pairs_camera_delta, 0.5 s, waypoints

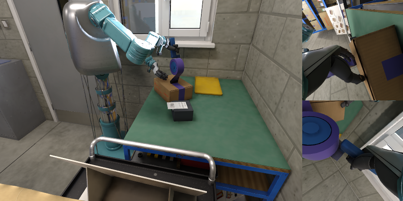R 202 -354 1104, 100 9 -1, 2 -14 99, 0, tips 43 71 102, 20 36 98, 7 38 67. L 115 -185 1269, 88 47 4, 20 -44 88, 66, tips 20 -7 124, 23 -86 125, 4 -89 125. Base. Camera 1409, -3 -87 -49

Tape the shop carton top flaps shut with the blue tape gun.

R: position x=+0 y=+7 z=+4 rotation rx=+1.1 ry=+0.2 rz=+0.1 thumb thumb_x=-4 thumb_y=+17 thumb_z=-16 index index_x=-1 index_y=-5 index_z=-5 middle middle_x=+1 middle_y=+2 middle_z=-8 | L: position x=-38 y=+5 z=-17 rotation rx=-2.0 ry=-2.5 rz=-17.8 grip=+4 thumb thumb_x=-4 thumb_y=+2 thumb_z=+0 index index_x=-1 index_y=-3 index_z=+0 middle middle_x=+0 middle_y=+0 middle_z=+0 | base forward=+0 left=+0 turn_left=+0.0
